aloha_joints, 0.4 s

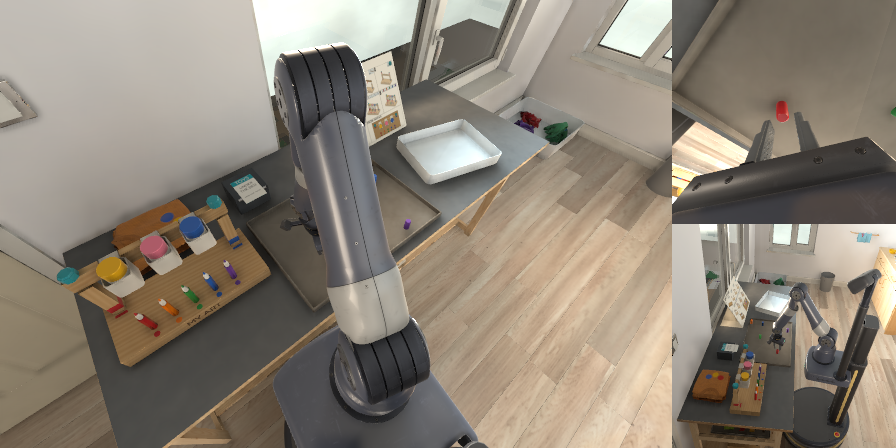R joints 10 46 109 -22 28 -63, 400 -98 61, -5 -17 -98, 96 -29 0, 32. Torso joints 527. Base. Camera 4 115 784, 51 -31 -80, -52 -86 0
[0.170, 0.799, 1.905, -0.385, 0.485, -1.104, 0.29, 0.527, 0.000, 0.000, 0.000]

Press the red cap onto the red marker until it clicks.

[0.170, 0.883, 1.893, -0.445, 0.418, -1.037, 0.29, 0.527, 0.000, 0.000, 0.000]
